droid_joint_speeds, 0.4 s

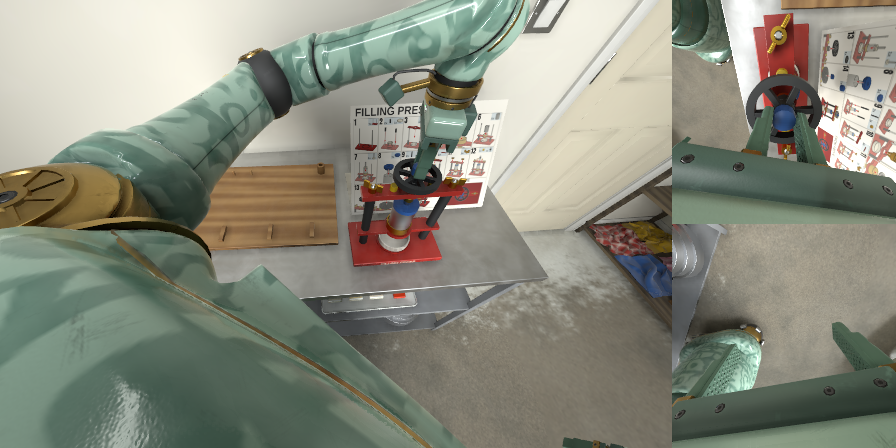R joints 21 68 -48 94 83 -72 43, 351 -449 721, 0 0 -100, 0 -100 0, 110. L joints 92 31 -69 99 142 -140 -121, 481 136 1077, 0 0 -100, 88 47 0, 26. Torso joints 332. Base. Head 40 55. Camera 124 46 1357, 44 37 -82, 64 -77 0

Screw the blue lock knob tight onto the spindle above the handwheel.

[0.00, 0.00, 0.00, 0.00, 0.00, 0.00, 0.00, 0.00, 0.22, 0.06, -0.31, -0.01, -0.12, 0.41, 1.02, 0.67, 0.000, 0.000, 0.000, 0.000, 0.00, 0.00]
